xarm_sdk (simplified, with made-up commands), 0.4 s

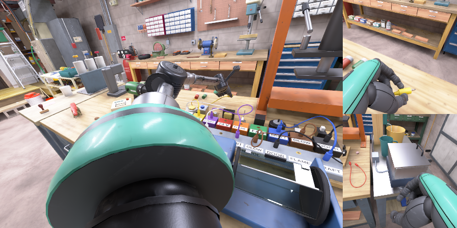R 428 -306 283, -13 46 -88, 96 29 1, 11, tips 15 28 124, 15 65 125, 7 43 74, -10 41 66, -22 39 59. L 518 784 58, 64 5 -77, 6 -100 -2, 2, tips 15 -35 124, 16 -60 124, 7 -44 67, -10 -42 59, -21 -41 54. Base. Head 80 30. Camera 70 89 425, 10 85 -51, 98 -18 -12
right.set_servo_cartesian([428.4, -305.6, 282.6, 179.6, -28.6, 107.0])
right.set_gripper_position(96)
right.move_thumb(14.9, 28.2, 124.2)
right.move_index(15.2, 65.0, 125.2)
right.move_middle(6.6, 43.2, 74.3)
right.move_ring(-9.7, 40.6, 66.3)
right.move_little(-21.6, 39.2, 59.2)
left.set_servo_cartesian([518.3, 784.1, 57.6, -178.5, -40.0, 2.4])
left.set_gripper_position(19)
left.move_thumb(15.2, -34.9, 123.7)
left.move_index(15.7, -59.9, 124.4)
left.move_middle(6.7, -44.2, 66.9)
left.move_ring(-10.0, -41.9, 59.1)
left.move_little(-21.3, -40.7, 53.6)
base.move(0.0, 0.0, 0.0)
head.move(79.5, 29.9)

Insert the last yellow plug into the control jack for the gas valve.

right.set_servo_cartesian([428.1, -305.6, 282.6, 179.5, -28.6, 107.0])
right.set_gripper_position(95)
right.move_thumb(14.7, 27.6, 124.5)
right.move_index(15.1, 64.7, 125.2)
right.move_middle(6.5, 43.3, 74.5)
right.move_ring(-9.7, 40.8, 65.9)
right.move_little(-21.1, 39.5, 58.3)
left.set_servo_cartesian([509.2, 770.8, 100.7, -178.9, -31.1, -9.4])
left.set_gripper_position(0)
left.move_thumb(15.4, -37.2, 122.6)
left.move_index(15.6, -57.5, 123.7)
left.move_middle(6.6, -44.4, 66.4)
left.move_ring(-10.3, -42.0, 58.4)
left.move_little(-20.9, -40.6, 53.6)
